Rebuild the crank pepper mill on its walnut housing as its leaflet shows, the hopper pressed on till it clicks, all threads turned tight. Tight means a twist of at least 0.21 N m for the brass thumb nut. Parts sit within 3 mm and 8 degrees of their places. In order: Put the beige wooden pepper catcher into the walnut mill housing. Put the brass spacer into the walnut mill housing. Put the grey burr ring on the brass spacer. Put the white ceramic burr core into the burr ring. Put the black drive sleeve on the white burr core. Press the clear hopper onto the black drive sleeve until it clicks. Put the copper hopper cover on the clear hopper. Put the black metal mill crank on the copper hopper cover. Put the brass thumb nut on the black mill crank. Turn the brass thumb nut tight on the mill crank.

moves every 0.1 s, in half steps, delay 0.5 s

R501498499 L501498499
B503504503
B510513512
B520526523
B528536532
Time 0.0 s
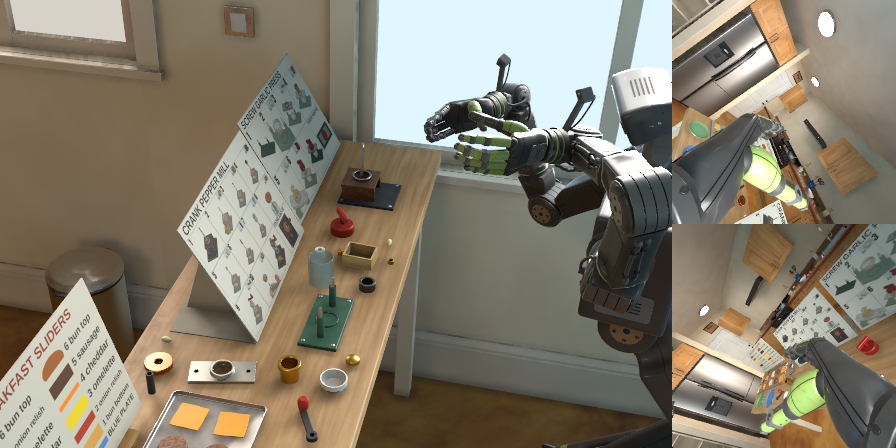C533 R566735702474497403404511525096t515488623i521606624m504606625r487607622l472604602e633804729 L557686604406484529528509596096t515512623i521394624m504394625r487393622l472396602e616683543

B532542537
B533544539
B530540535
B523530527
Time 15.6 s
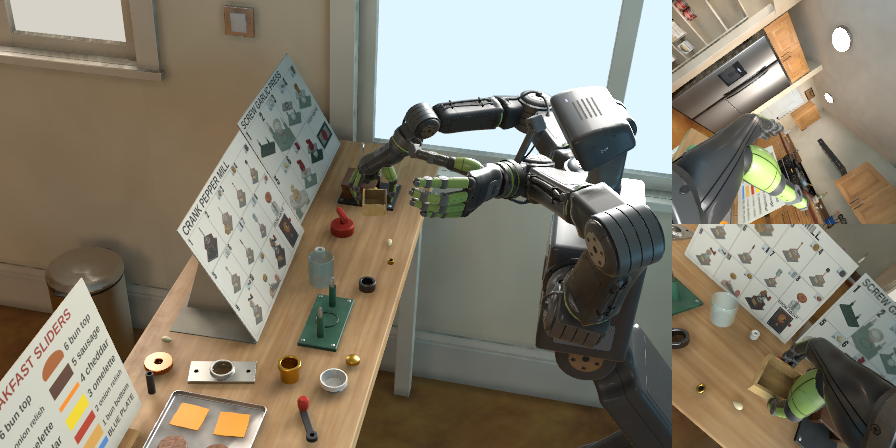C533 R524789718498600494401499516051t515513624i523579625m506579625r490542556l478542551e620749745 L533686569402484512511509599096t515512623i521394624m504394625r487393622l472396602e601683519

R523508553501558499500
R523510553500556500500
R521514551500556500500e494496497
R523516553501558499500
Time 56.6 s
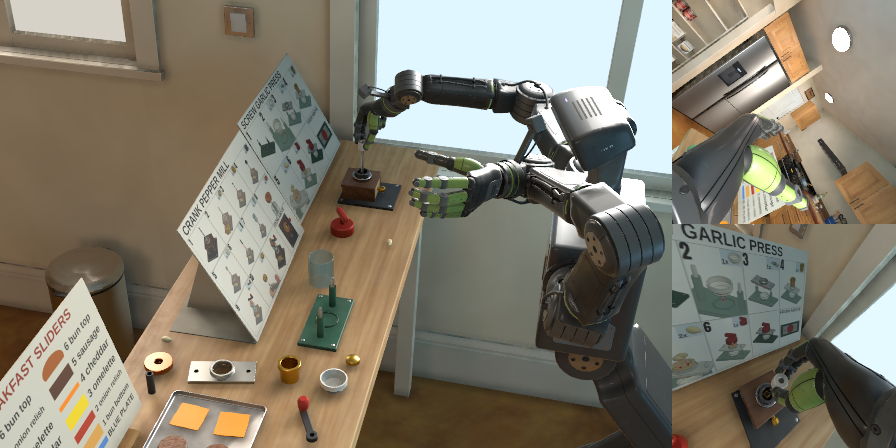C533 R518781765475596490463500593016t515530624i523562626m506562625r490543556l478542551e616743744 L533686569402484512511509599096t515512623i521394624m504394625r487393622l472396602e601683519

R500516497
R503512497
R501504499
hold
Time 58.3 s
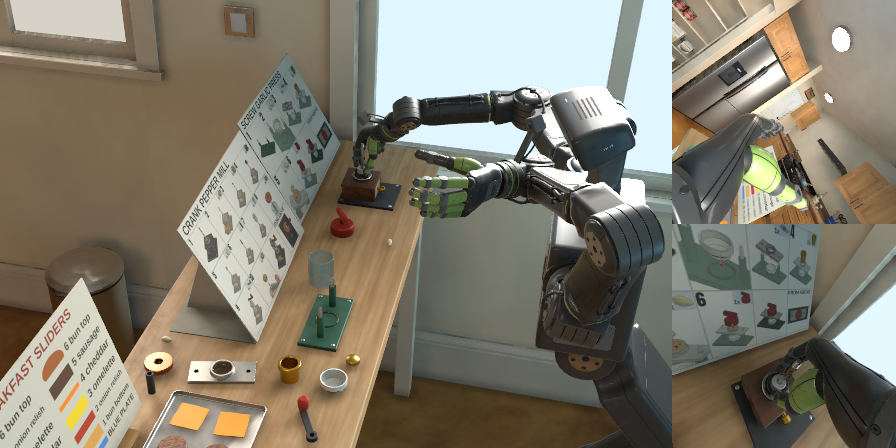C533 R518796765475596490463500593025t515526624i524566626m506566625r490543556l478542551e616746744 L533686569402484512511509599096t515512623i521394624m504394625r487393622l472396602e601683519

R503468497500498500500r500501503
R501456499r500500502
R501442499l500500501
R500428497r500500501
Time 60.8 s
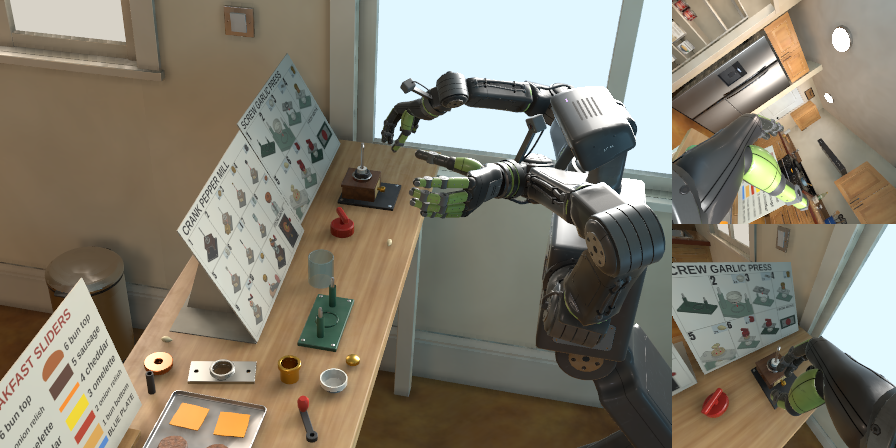C533 R535767743459590486467500594028t515525624i523568626m506568625r490540566l478539560e634745745 L534686569402484512511509599096t515512623i521394624m504394625r487393622l472396602e601683519

B549539513
B549539513
B548537513
B544534511
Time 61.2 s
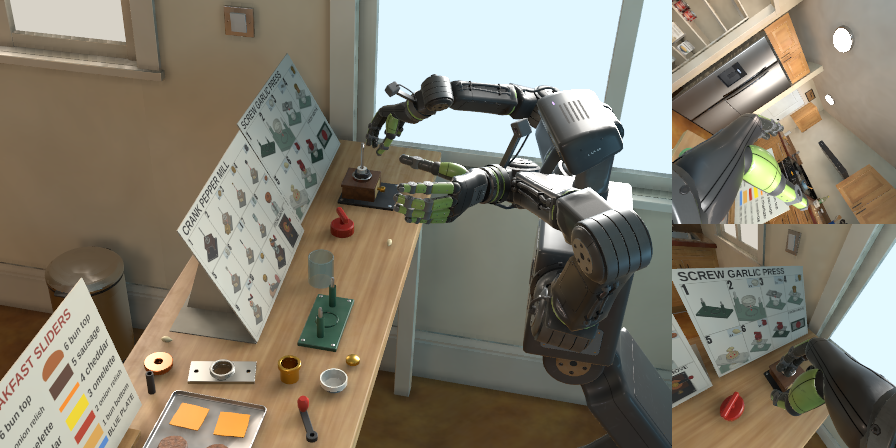C533 R518767734459590485465500594028t515525624i523568626m506568625r490540566l478539560e613745738 L521686561402484510509509599096t515512623i521394624m504394625r487393622l472396602e587683510

B537529510
B529523508
B519515505
R511496503499500501500 B509507502
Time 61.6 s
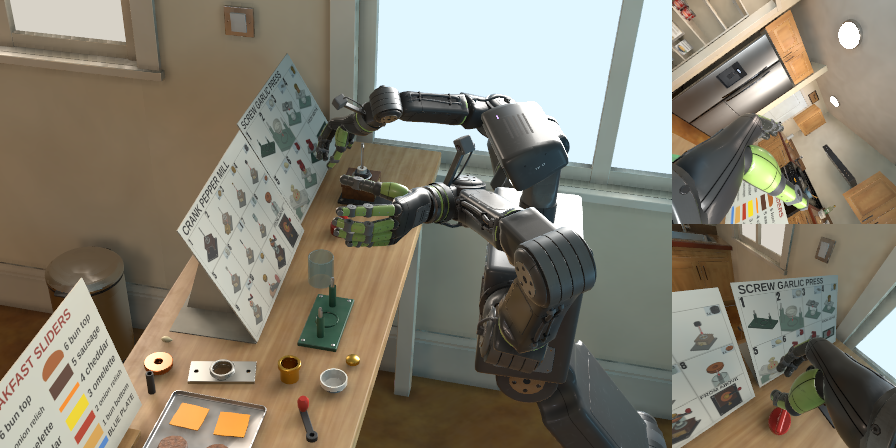C533 R492767721460590483462500592028t515525624i523568626m506568625r490540566l478539560e591745729 L501686547402484507506509599096t515512623i521394624m504394625r487393622l472396602e572683501

R510496504
hold
hold
hold
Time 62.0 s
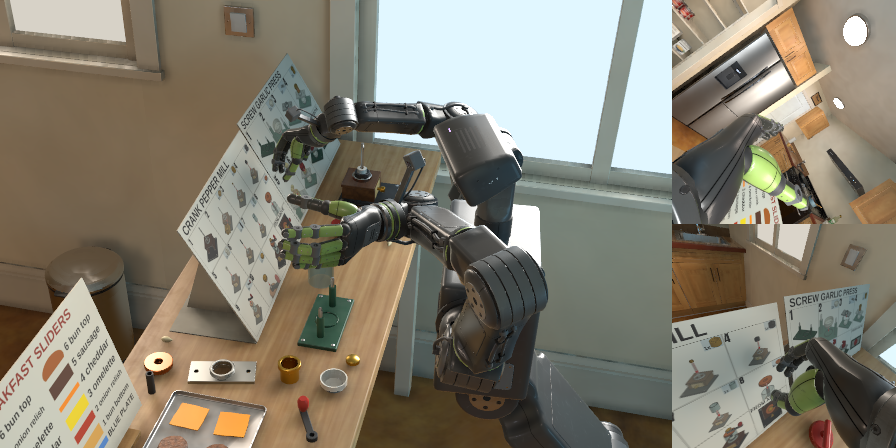C533 R469767708461590482459500591028t515525624i523568626m506568625r490540566l478539560e569745719 L482686534401484504503509600096t515512623i521394624m504394625r487393622l472396602e556683491

hold
hold
hold
hold
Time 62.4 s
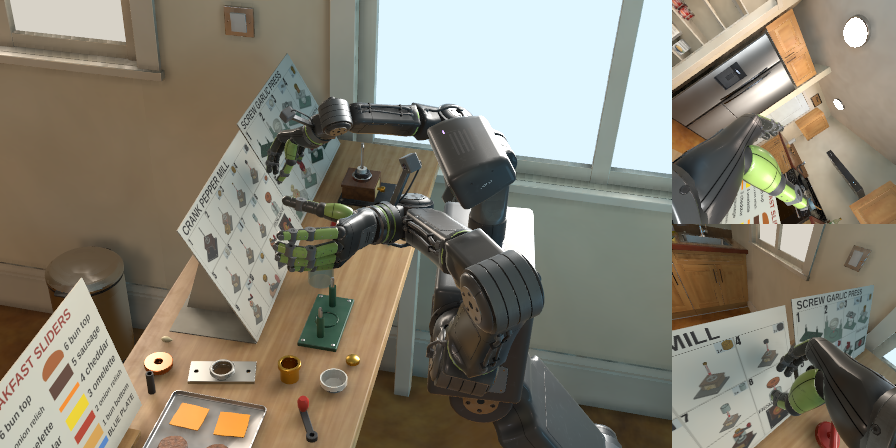C533 R468767707460590482459500591028t515525624i523568626m506568625r490540566l478539560e566745718 L483685534401484504502509600096t515512623i521394624m504394625r487393622l472396602e554683489

hold
R510490473501494499500
R518482444503488494500
R513480418504482493500
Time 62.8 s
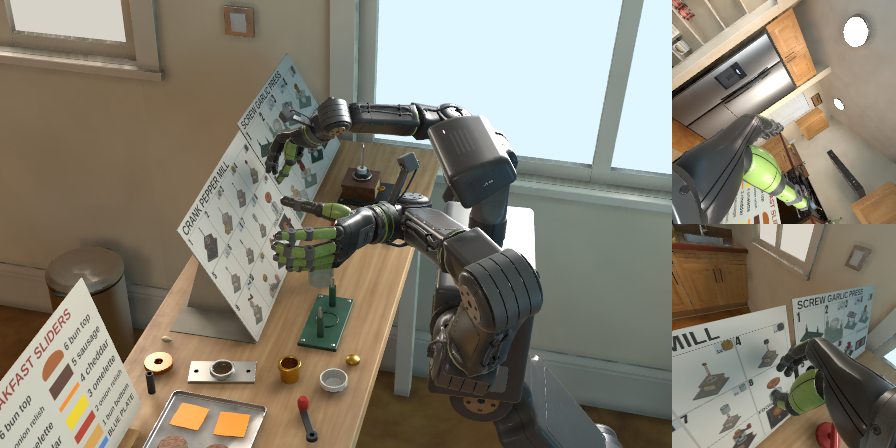C533 R467767706460590482459500591028t515525624i523568626m506568625r490540566l478539560e566745718 L481686533401484504502509600096t515512623i521394624m504394625r487393622l472396602e554683489

R504484400504480493500
R493490385504478493500
R483494378506476492500e424462481
R474498375506474492500
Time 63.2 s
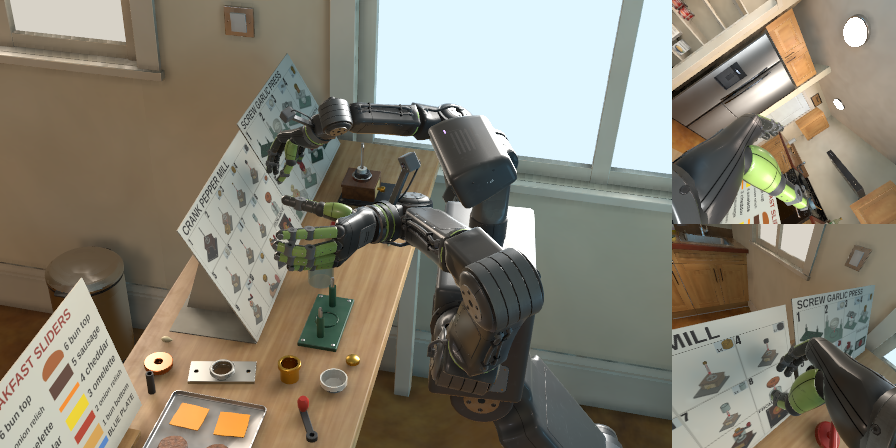C533 R469766703461590481456500590028t515525624i523568626m506568625r490540566l478539560e565745718 L482686534401484504502509600096t515512623i521394624m504394625r487393622l472396602e554683489

R472500375506474492500
R469504375506474492500
R466506375507476493500
R462510376507476493500e402470436
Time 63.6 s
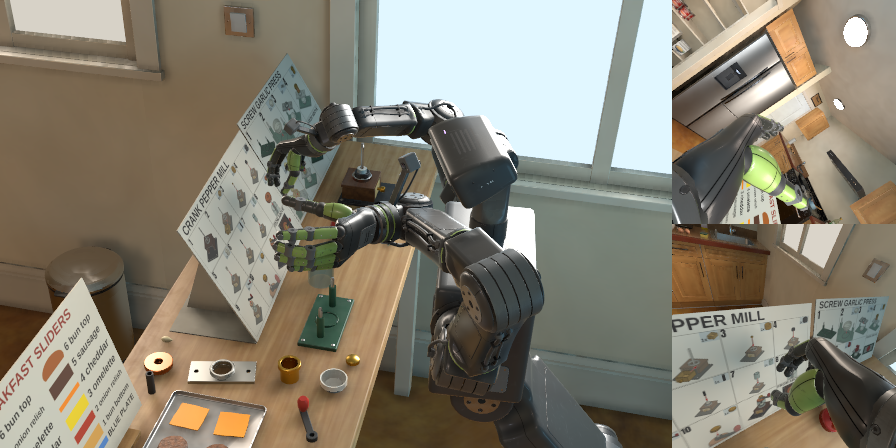C533 R469763684468592479445500583028t515525624i523568626m506568625r490540566l478539560e557741717 L482686533401484504502509600096t515512623i521394624m504394625r487393622l472396602e554683489

R459512379507474493500e408472427
R456512382509474495500e414482422
R455518383509474495500e418490415
R452522386507476496500e426498411
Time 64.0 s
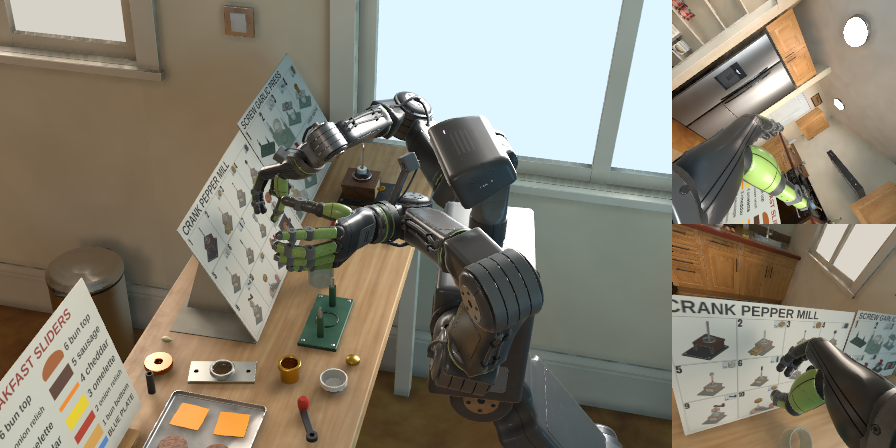C533 R463764654479595479428500570028t515525624i523568626m506568625r490540566l478539560e532732706 L482686533401484504502509600096t515512623i521394624m504394625r487393622l472396602e554683489

R447524387509476497500e431502405
R442530393509474497500e438510404
R437534397509474497500e448516405
R431542405507476499500e455524404
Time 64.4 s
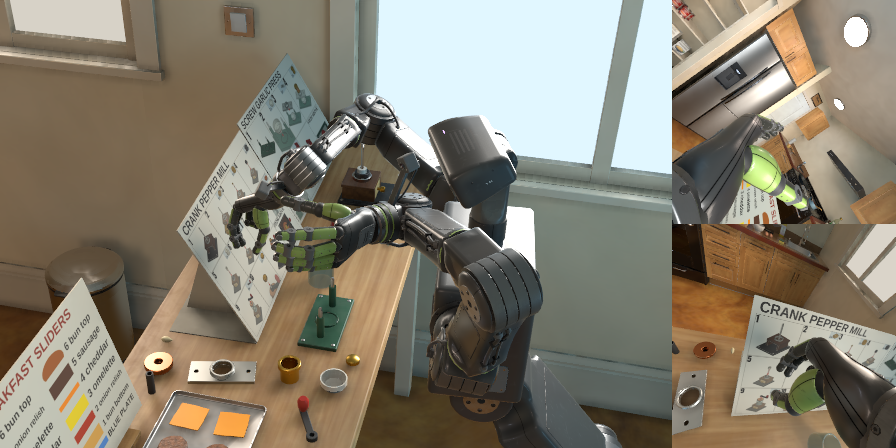C533 R453767628488598482416500555028t515525624i523568626m506568625r490540566l478539560e512728689 L481686533401484503502509600096t515512623i521394624m504394625r487393622l472396602e554683489

R428550414507476499500
R421556429508474500500
R419562444508474500500
R426560466507478502500
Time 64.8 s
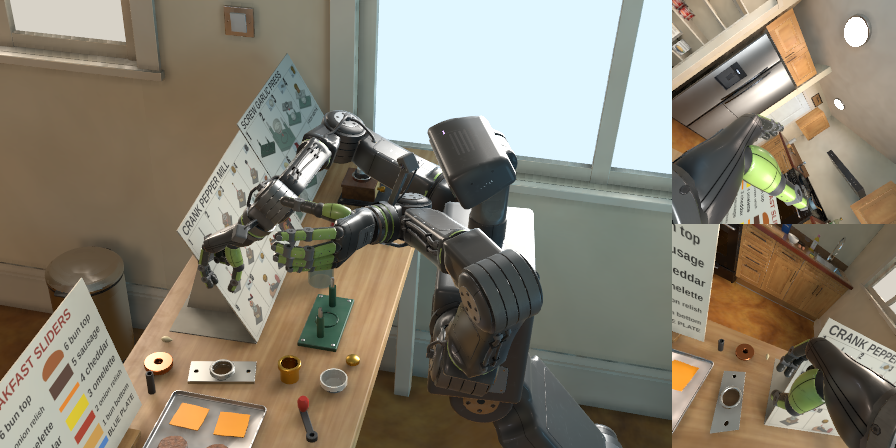C533 R441774604495599487408500538028t515525624i523568626m506568625r490540566l478539560e499729668 L481686533401484503502509600096t515512623i521394624m504394625r487393622l472396602e554682490

R437554483507482502500e491558445
R448544495506486503500
R462534498503490503500
R479516504
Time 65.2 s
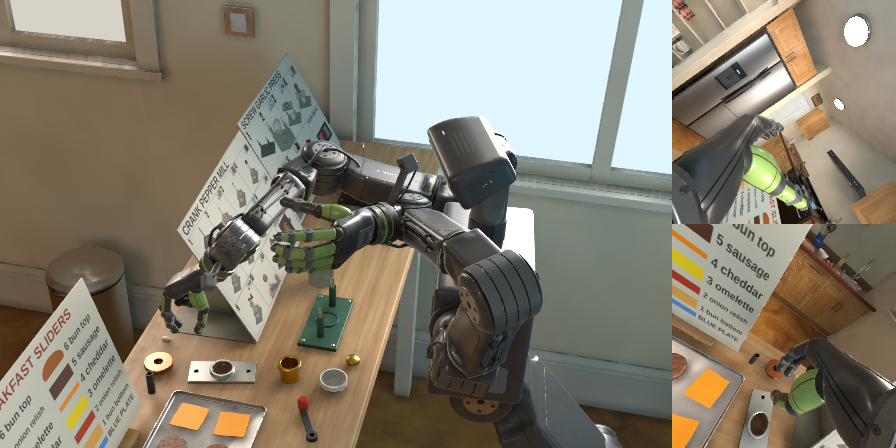C533 R427784588499600493403501523028t515525624i523568626m506568625r490540566l478539560e493735652 L481686533401484503502509600096t515512623i521394624m504394625r487393622l472396602e554683489

hold
R500498506
hold
R501500504
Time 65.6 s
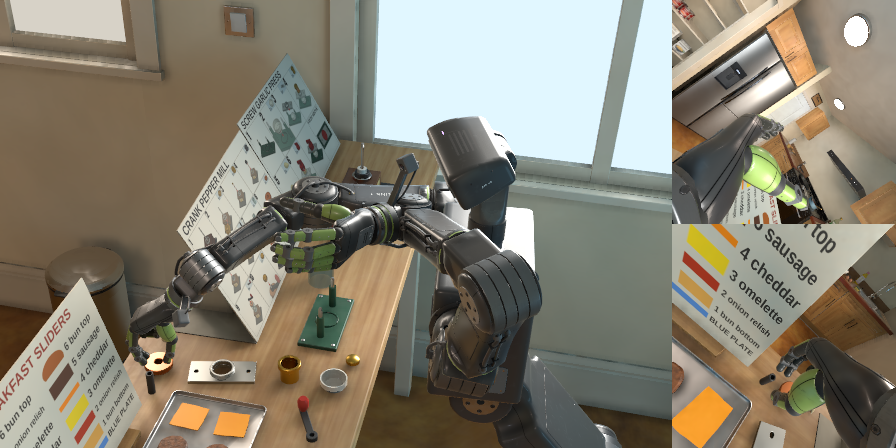C533 R412797582500600498400501508028t515525624i523568626m506568625r490540566l478539560e490748636 L481686533401484504502509600096t515512623i521394624m504394625r487393622l472396602e554682490

R503512503
R506524503
R506530503
R503528503
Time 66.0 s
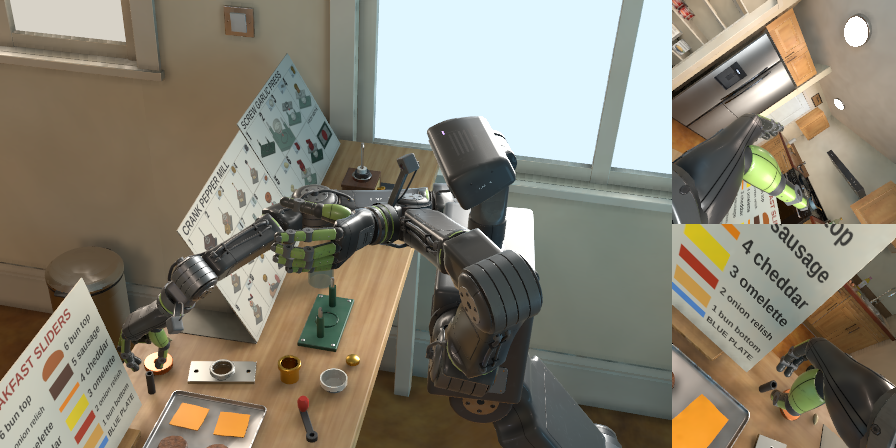C533 R410798583500600499400500507028t515525624i523568626m506568625r490540566l478539560e490748636 L481686533401484504502509600096t515512623i521394624m504394625r487393622l472396602e554682490

R501528501
R501526501
R504524502
R504520502e500526497
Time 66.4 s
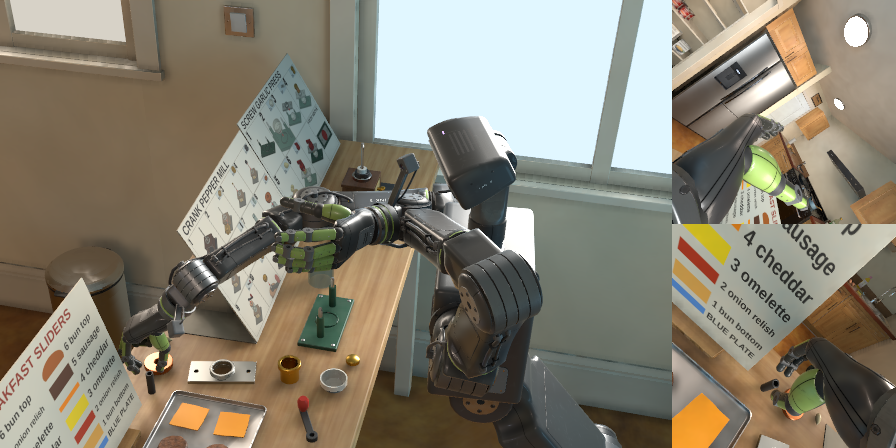C533 R410801583500600499400500507028t515525624i523568626m506568625r490540566l478539560e490750636 L481686533401484504502509600096t515512623i521394624m504394625r487393622l472396602e554682490

R501510501e500518494
hold
hold
hold
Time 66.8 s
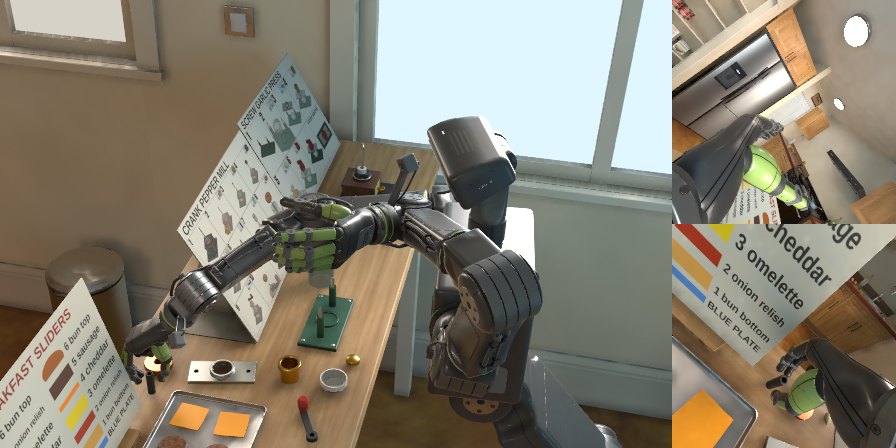C533 R410809583500600499400500507028t515525624i523568626m506568625r490540566l478539560e490754636 L481686533401484504502509600096t515512623i521394624m504394625r487393622l472396602e554682490

hold
hold
R504496504
R504496507
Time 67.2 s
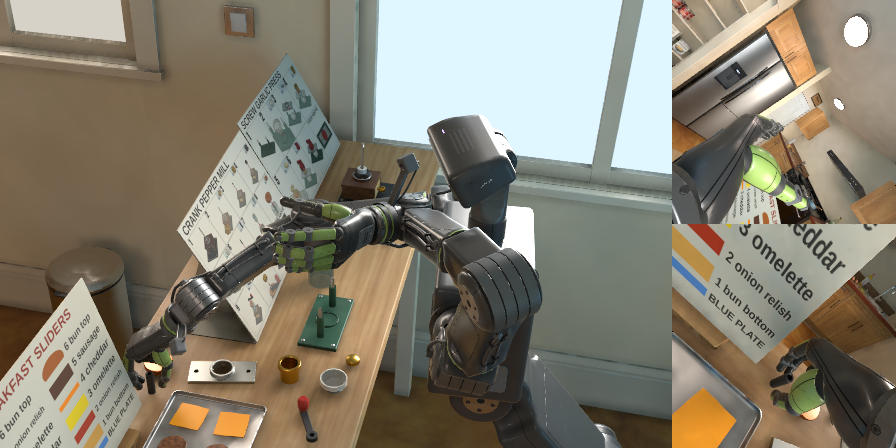C533 R410811583500600499400500507028t515525624i523568626m506568625r490540566l478539560e491757635 L481686533401484504502509600096t515512623i521394624m504394625r487393622l472396602e554682490

hold
hold
hold
Rt500506500i500494500m500495500
hold
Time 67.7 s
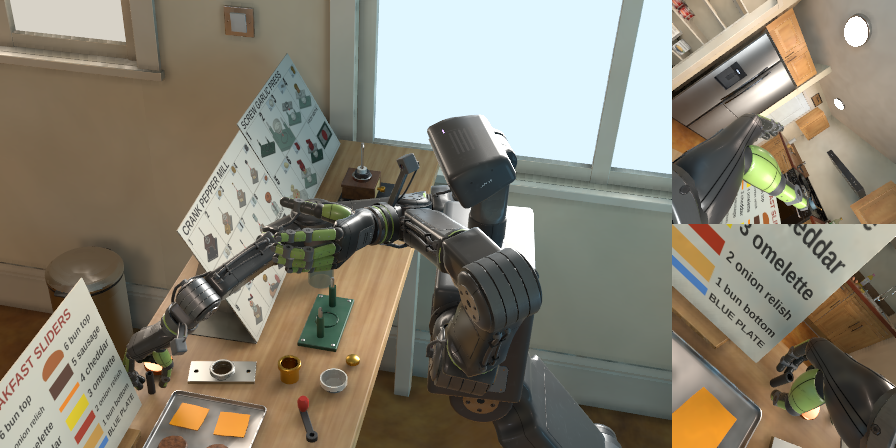C533 R411811583499600499400500507028t515525624i523568626m506568625r490540566l478539560e490757636 L481686533401484504502509600096t515512623i521394624m504394625r487393622l472396602e554682490

Ri500493500m500495500
Rt500505500i500493500m500495500
Rt500505500i500493500m500495500
Ri500493500m500495500
Rt500500499i500498499m500495500
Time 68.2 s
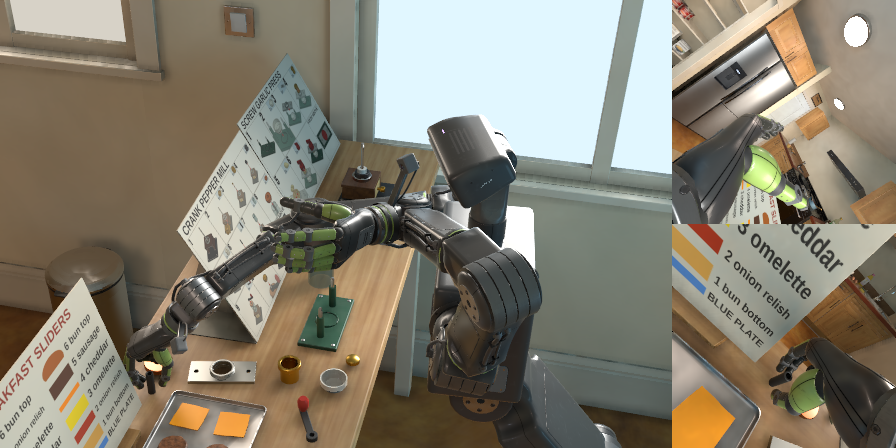C533 R411811584499600499400500507023t515528625i524565626m506566626r490540566l478539560e490757636 L481686533401484504502509600096t515512623i521394624m504394625r487393622l472396602e554682490

Rm500495500
Rm500495500
Rt501501500m500494500
Rt501505499i499496499m500499499
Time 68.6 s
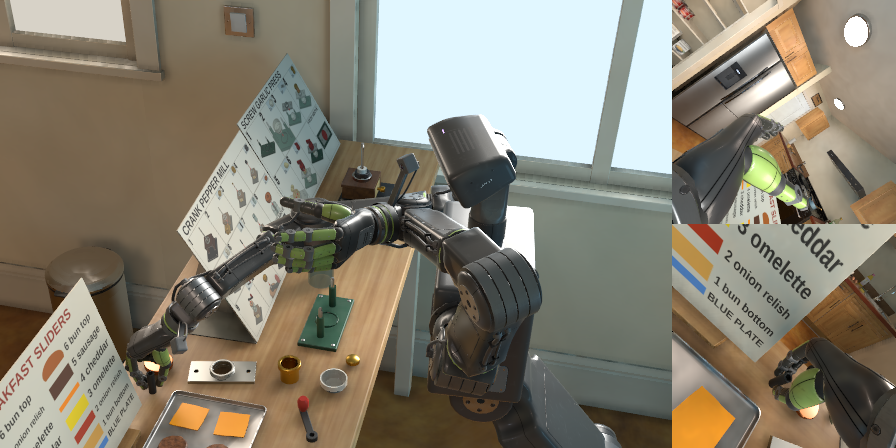C533 R411811584499600499400500507011t515533625i524558626m506559626r490540566l478539560e490757636 L481686533401484504502509600096t515512623i521394624m504394625r487393622l472396602e554682490

Rt501509498i499494499m500499498r500500497l501501498
Rt501512497i499493498m500498497
Rr500500497l501500497
R503492503t502510497i498491497m500497498r500500497l501500497
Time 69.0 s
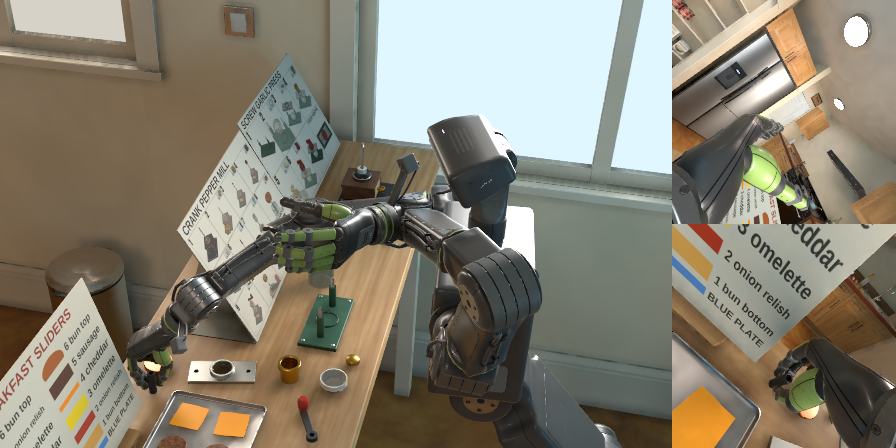C533 R411811584499600499400500507009t514532624i524558626m506554626r490540566l478539560e490757636 L481686533401484504502509600096t515512623i521394624m504394625r487393622l472396602e554682490

R504482502t503508498i498492497m500498499r500500497
R511472503t503506498m500499500r500500497l500500498
R528462509500504500500t503506499m500500501r500500497l500500498
R545454518500508500500l500500498
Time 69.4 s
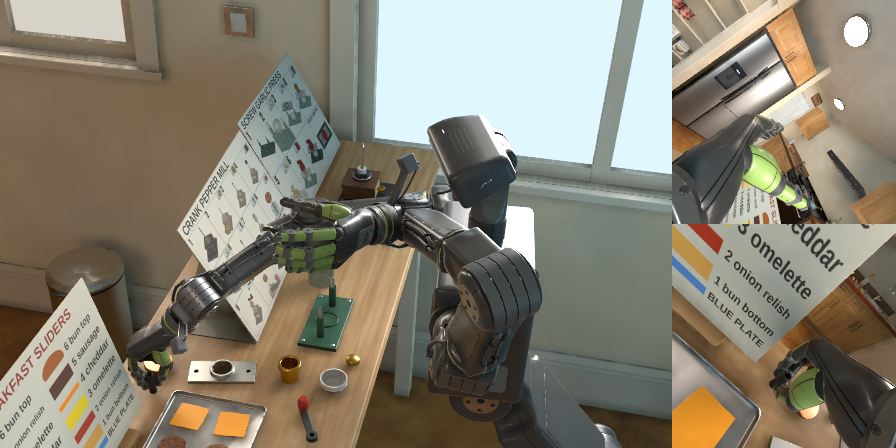C533 R411811584499600499400500507005t514535624i524557626m506552624r490540564l479540558e490757636 L481686533401484504502509600096t515512623i521394624m504394625r487393622l472396602e554682490

R560444523500512500500r500501497l500501498
R571438531501514499500t503509497l500501498
R580436543501514499500t503510497i498492497m500499499e511458567
R581440556500514497500t503511497i498491497r499501499l500501499e517456573
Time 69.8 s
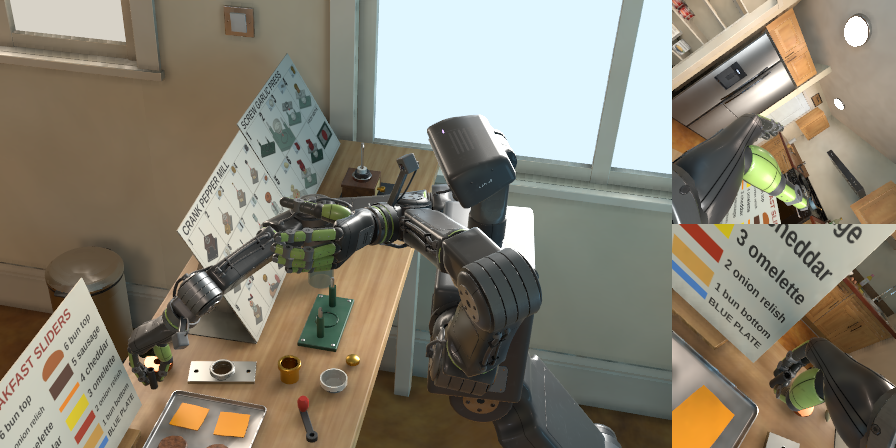C533 R413806584499600499400499508004t514535624i524557626m506551624r490540560l479540555e490754640 L481686533401484504502509600096t515512623i521394624m504394625r487393622l472396602e554682490

R579448568500516497500t503510497l500501499
R578452575500516497500r500501499
R576458582501516499500r500502499
R573462588501516499500
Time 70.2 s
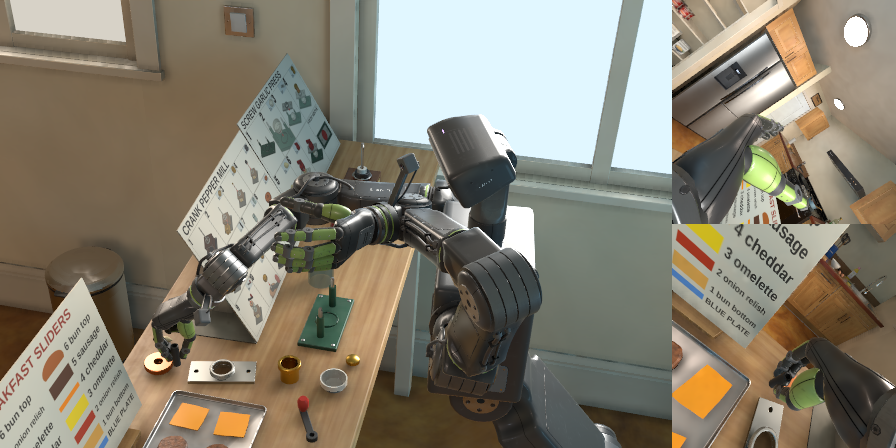C533 R425795589499600499401499516004t514535624i524557626m506551624r490541557l479541552e491749649 L481686533401484504502509600096t515512623i521394624m504394625r487393622l472396602e554682490

R570468591500516497500e545480582
R569470592500514497500
R567472593500514497500
R566474595501516499500
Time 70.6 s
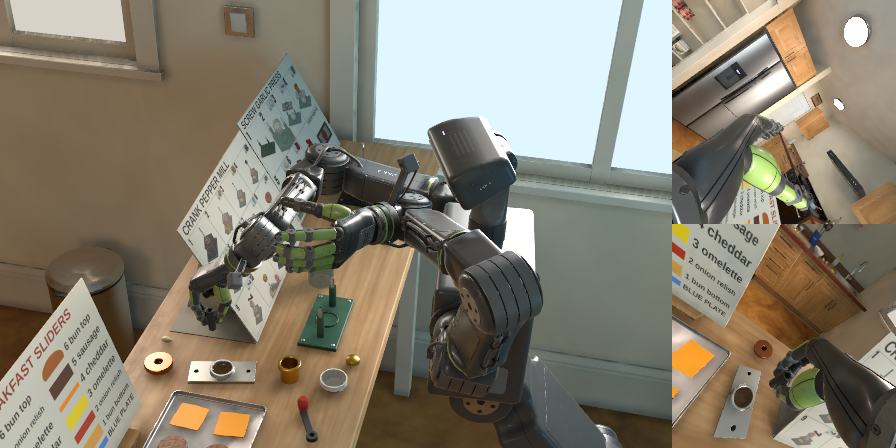C533 R444783605498600499404499529004t514535624i525557626m506551624r490542556l478542551e497740670 L481686533401484504502509600096t515512623i521394624m504394625r487393622l472396602e554683489

R563476598501516499500
R560478598500516497500i497489496e578494572
R559480599500516497500
R557482600501514499500
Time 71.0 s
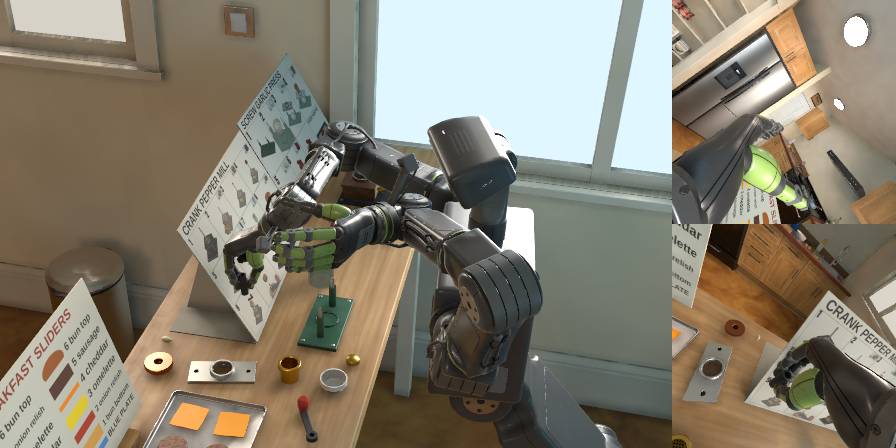C533 R458777625499600499408499539004t514536624i525557626m506551624r490543556l478542551e508737687 L481686533401484504502509600096t515512623i521394624m504394625r487393622l472396602e554683489

R556484602501514499500
R554484600500516500500
R554484600500516500500t504510497m500500501
R552486600501514499500
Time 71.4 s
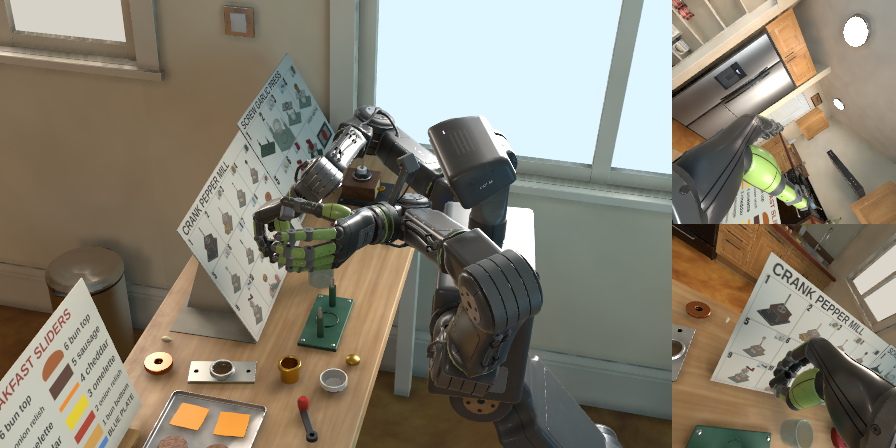C533 R470773643498600499412499548004t514535624i525557626m506551624r490543556l478542551e520737699 L481686533401484504502509600096t515512623i521394624m504394625r487393622l472396602e554683489

R552490600501514499500
R552492600501516499500
R552492600501516499500
R549492600500516500500
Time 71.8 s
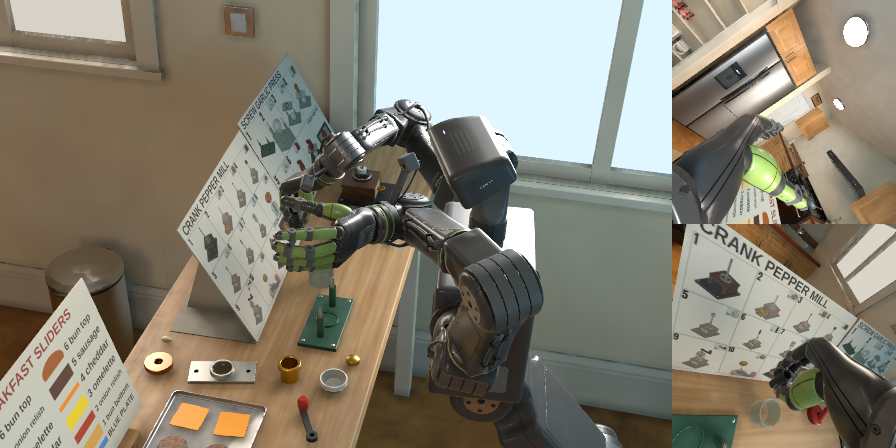C533 R483770667498600499419499559004t514535624i524557626m506551624r490543556l478542551e546741714 L482686533401484504502509600096t515512623i521394624m504394625r487393622l472396602e554683489

R547492601500516500500
R546494603501514499500
R543494603501514499500
R542496604500516500500e558522486 Le499500499
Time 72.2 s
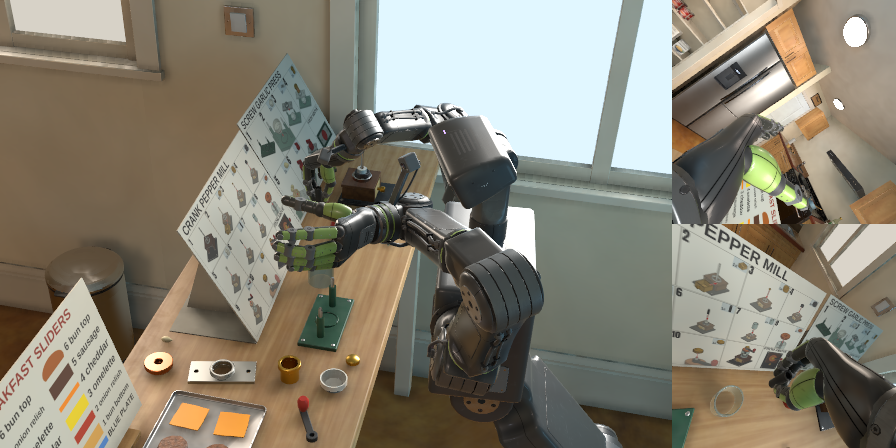C533 R495768690498600499426499568004t514535624i524557626m506551625r490543556l478542551e569746718 L482686533401484504502509600096t515512623i521394624m504394625r487393622l472396602e554683489

R542496604501516501500e547522485
R539498604503516500500e538518488
R536500604501516499500
R534502605500514500500
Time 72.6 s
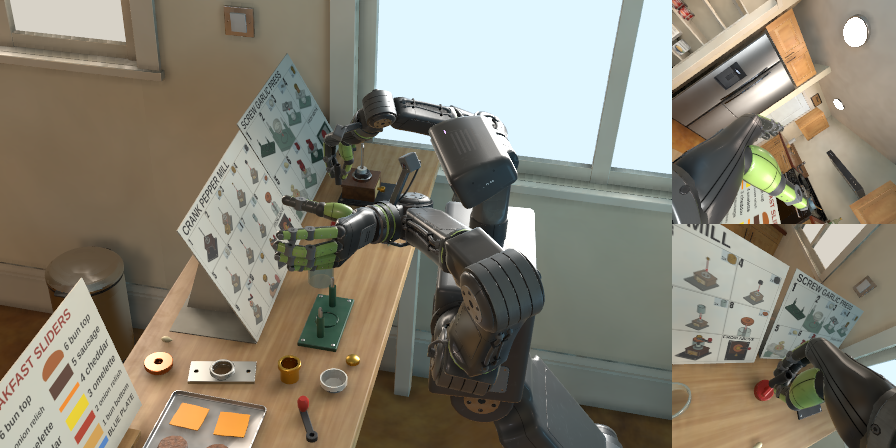C533 R505767712499600499434500575004t514535624i524557626m506551625r490543556l478542551e588751716 L482686533401484504502509600096t515512623i521394624m504394625r487393622l472396602e554683489

R530502604501514501500
R523504600503514500500
R514506587501514499500
R503508572501512499500
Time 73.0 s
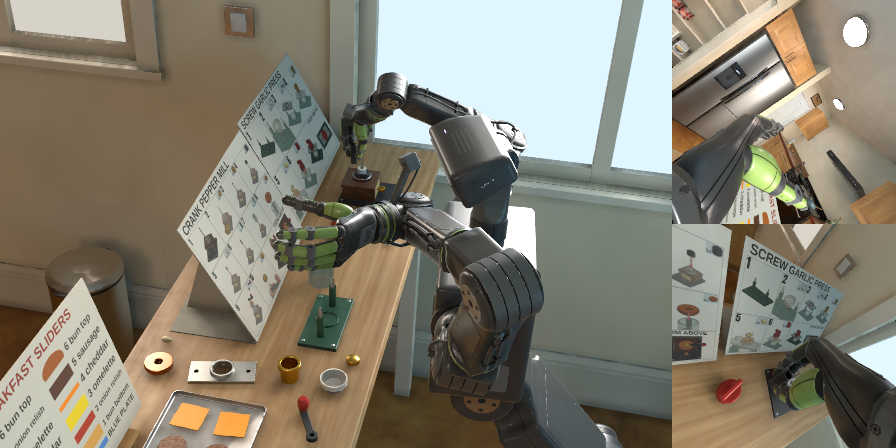C533 R515767735499600499444500583004t514535624i524557626m506551625r490543556l478542551e596754714 L482686533401484504502509600096t515512623i521394624m504394625r487393622l472396602e553683489

R495510555503508500500t505509498
R491508537503506500500
hold
R496498501
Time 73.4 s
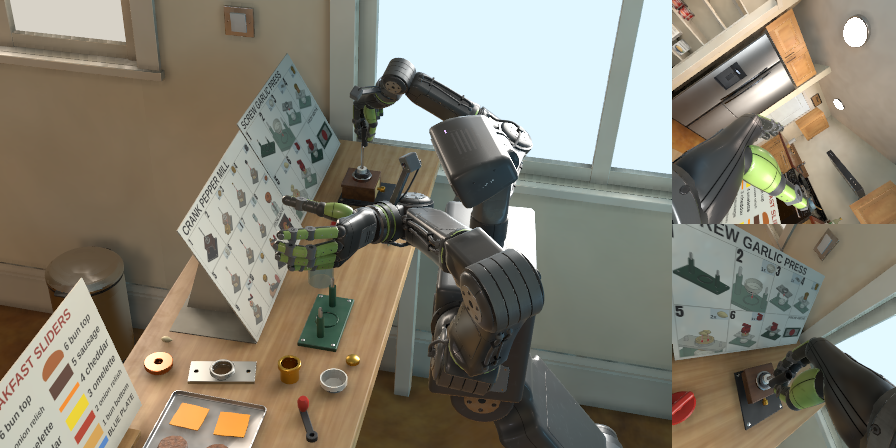C533 R520768755498600499451500587004t514535624i524557626m506551625r490543556l478542551e598754713 L482686533401484504502509600096t515512623i521394624m504394625r487393622l472396602e553683489

hold
hold
hold
hold
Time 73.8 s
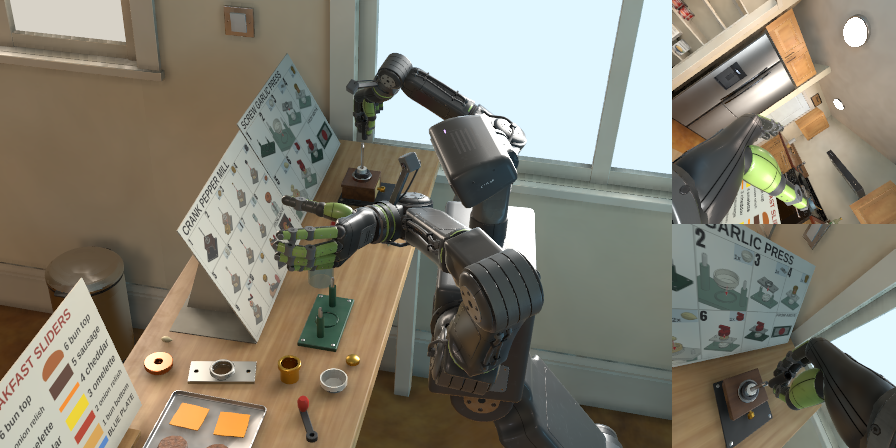C533 R520771766499600500457500590004t515535624i524557626m506551624r490543556l478542551e594752714 L482686533401484504502509600096t515512623i521394624m504394625r487393622l472396602e553683489

R496500496
R494500494
Rt503510496i497488495m500501500
R496498496
hold
Ri498490496
hold
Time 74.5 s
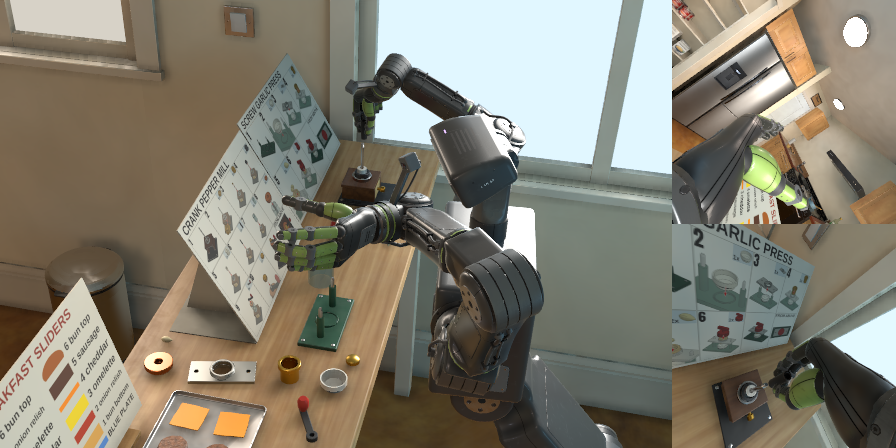C533 R520771766499600500457499590004t515535624i524557626m506551624r490543556l478542551e594752714 L482686533401484504502509600096t515512623i521394624m504394625r487393622l472396602e553683489

R499504496500500503500
R497508494500500506500e507512496
R497510494e509508497
R497508497e506504497
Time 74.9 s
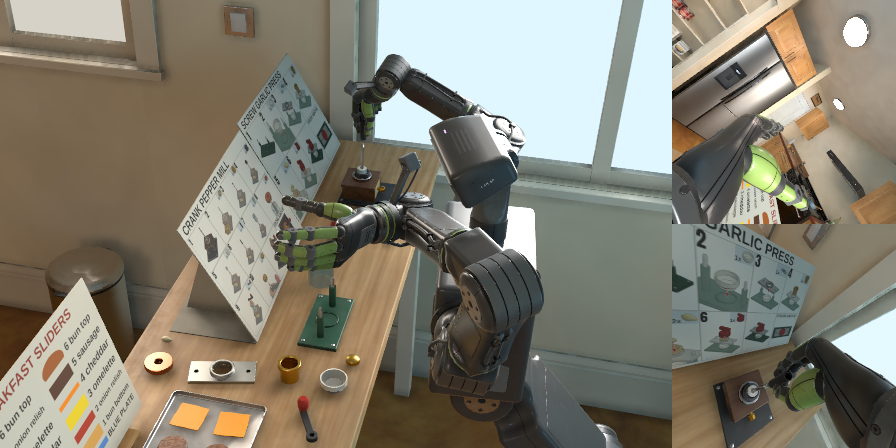C533 R519771765499600500457499590005t514534624i524556626m506551624r490543556l478542551e594752714 L482686533401484504502509600096t515512623i521394624m504394625r487393622l472396602e553683489

R499510499
R499508499
hold
hold
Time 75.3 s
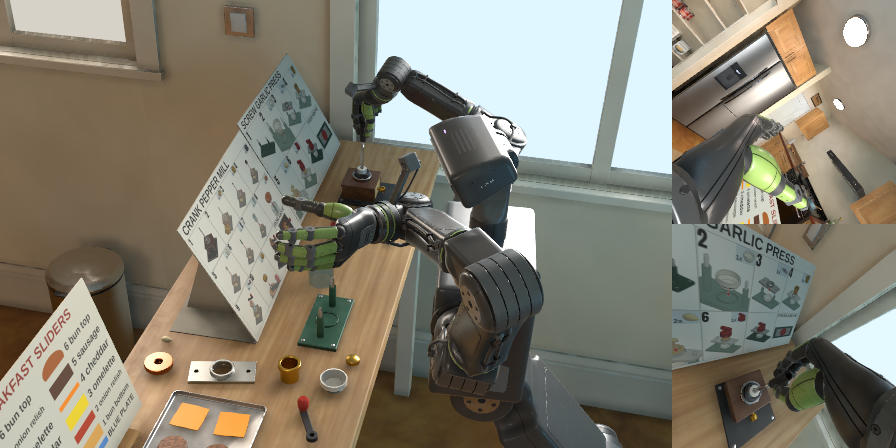C533 R519772765496600500457498590004t514535624i525557626m506552624r490543556l478542551e595754714 L482686533401484504502509600096t515512623i521394624m504394625r487393622l472396602e553683489

R497500497
R497516497
R499536499
R499550499
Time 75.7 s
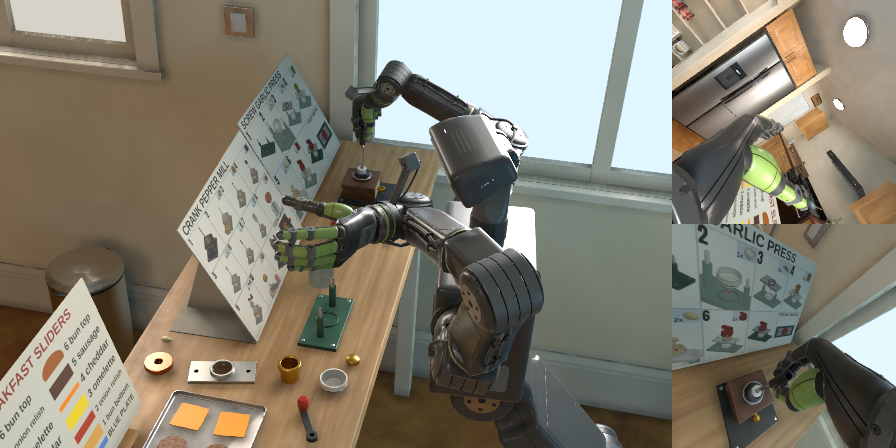C533 R519775765496600500457498590004t514535624i525557626m506552624r490543556l478542551e596754714 L482686533401484504502509600096t515512623i521394624m504394625r487393622l472396602e553683489

R499554499
R497546497
R497534497
R499522499
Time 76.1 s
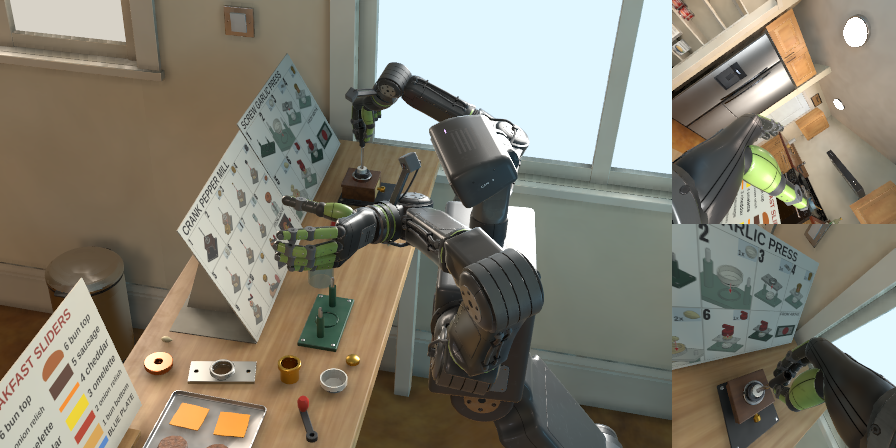C533 R519777764496600500457498590004t514535624i525557626m506552624r490543556l478542551e597754713 L482686533401484504502509600096t515512623i521394624m504394625r487393622l472396602e553683489

R499516499
hold
hold
Rt505510497i497489496
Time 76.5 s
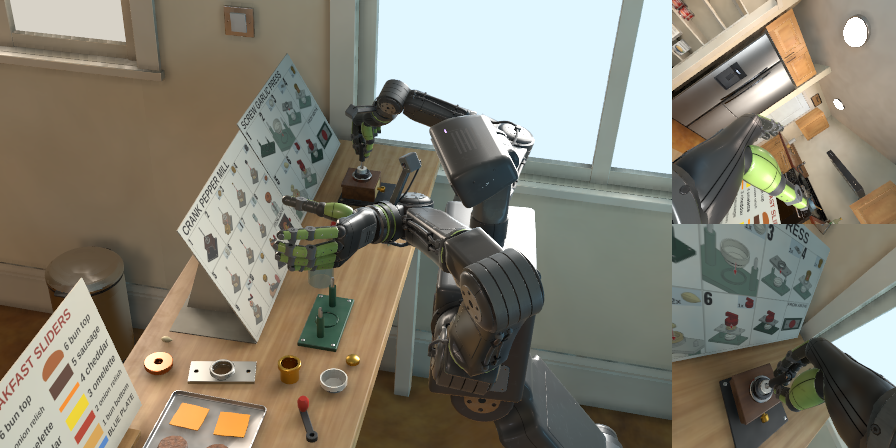C533 R519787765496600500457498590004t514535624i525556626m506552624r490543556l478542551e599754712 L482686533401484504502509600096t515512623i521394624m504394625r487393622l472396602e553683489

hold
Rt504508498i498492497
Rt501503499i499497499
Rt500499500i500501500m500501500
